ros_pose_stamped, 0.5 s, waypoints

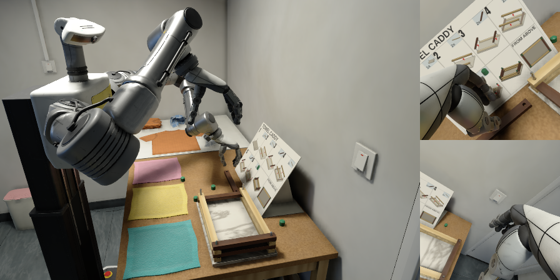R 499 -259 515, 0 0 -100, 100 0 0, 104, tips 9 -10 133, 25 112 135, 7 113 135, -11 113 131. L 592 195 136, 0 -1 -100, -100 -1 0, 30, tips 15 -28 134, 25 -73 135, 6 -74 136, -12 -74 132. Base. Camera 465 -1010 771, 3 92 -39, 100 -4 -2
right_pose: {position: {x: 0.4987, y: -0.2590, z: 0.5155}, orientation: {x: -0.707, y: -0.707, z: 0.000, w: 0.001}}
right_gripper: {position: 0.1037}
right_thumb: {thumb_x: 0.0088, thumb_y: -0.0100, thumb_z: 0.1331}
right_index: {index_x: 0.0249, index_y: 0.1122, index_z: 0.1349}
right_middle: {middle_x: 0.0065, middle_y: 0.1127, middle_z: 0.1353}
right_ring: {ring_x: -0.0114, ring_y: 0.1131, ring_z: 0.1313}
left_pose: {position: {x: 0.5923, y: 0.1948, z: 0.1365}, orientation: {x: 0.711, y: -0.703, z: 0.002, w: 0.004}}
left_gripper: {position: 0.0298}
left_thumb: {thumb_x: 0.0148, thumb_y: -0.0275, thumb_z: 0.1341}
left_index: {index_x: 0.0247, index_y: -0.0733, index_z: 0.1353}
left_middle: {middle_x: 0.0064, middle_y: -0.0736, middle_z: 0.1356}
left_ring: {ring_x: -0.0115, ring_y: -0.0743, ring_z: 0.1317}
base: {forward: 0.0000, left: 0.0000, turn_left: 0.000}

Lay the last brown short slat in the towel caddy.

right_pose: {position: {x: 0.4988, y: -0.2591, z: 0.5152}, orientation: {x: -0.707, y: -0.707, z: 0.000, w: 0.001}}
left_pose: {position: {x: 0.5999, y: 0.2357, z: 0.0752}, orientation: {x: 0.748, y: -0.664, z: 0.000, w: 0.000}}
left_gripper: {position: 0.0297}
left_thumb: {thumb_x: 0.0152, thumb_y: -0.0272, thumb_z: 0.1342}
left_index: {index_x: 0.0248, index_y: -0.0729, index_z: 0.1353}
